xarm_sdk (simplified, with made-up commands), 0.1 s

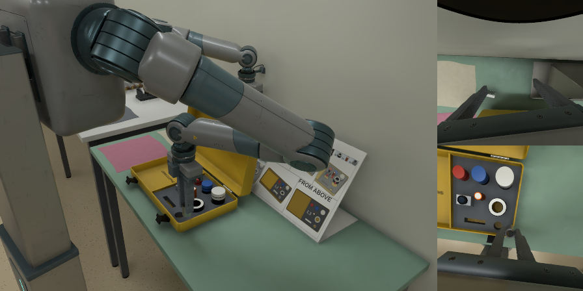R 264 -145 90, 0 0 -100, -18 -98 0, 27. L 723 29 176, 0 0 -100, 0 -100 0, 128. Base. Camera -258 -808 743, 62 63 -47, 71 -70 1
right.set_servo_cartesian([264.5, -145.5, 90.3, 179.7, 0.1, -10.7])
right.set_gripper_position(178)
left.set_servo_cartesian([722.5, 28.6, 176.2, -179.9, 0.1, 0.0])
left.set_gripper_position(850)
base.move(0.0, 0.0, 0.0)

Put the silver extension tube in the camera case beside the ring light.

right.set_servo_cartesian([267.1, -106.5, 80.1, 179.9, 0.1, -10.6])
right.set_gripper_position(0)
left.set_servo_cartesian([722.5, 28.8, 176.2, -179.9, 0.1, 0.0])
